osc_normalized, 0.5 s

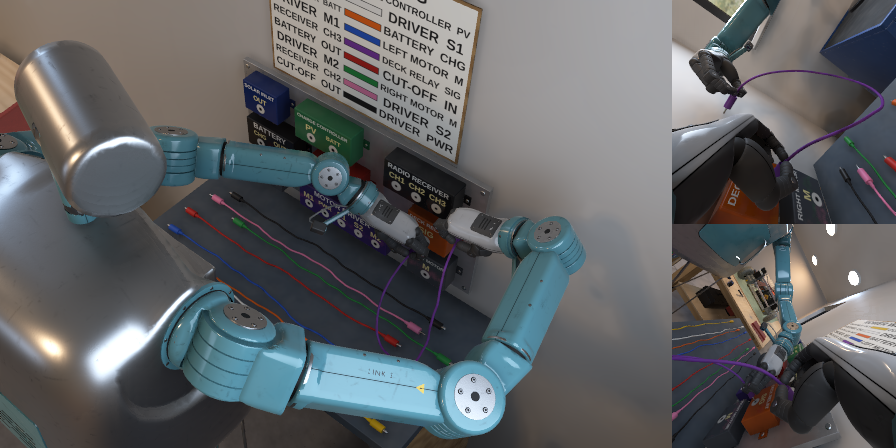R 508 -271 291, 26 40 -88, -15 92 37, 0, tips 17 36 106, 19 54 108, 6 44 67. L 523 -187 174, 27 -32 -91, -5 94 -34, 0, tips 17 -36 106, 19 -53 108, 7 -44 67. Base. Camera -295 -671 1308, 52 42 -74, 64 -77 0

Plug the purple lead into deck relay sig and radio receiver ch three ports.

[0.000, 0.000, 0.000, 0.000, 0.000, 0.000, 1.00, 0.000, 0.000, 0.000, 0.000, 0.000, 0.000, 0.000, 0.000, 0.000, 0.059, 0.004, 0.002, 0.000, 0.000, 0.000, 0.99, 0.000, 0.000, 0.000, 0.000, 0.000, 0.000, 0.000, 0.000, 0.000, 0.000, 0.000, 0.000]
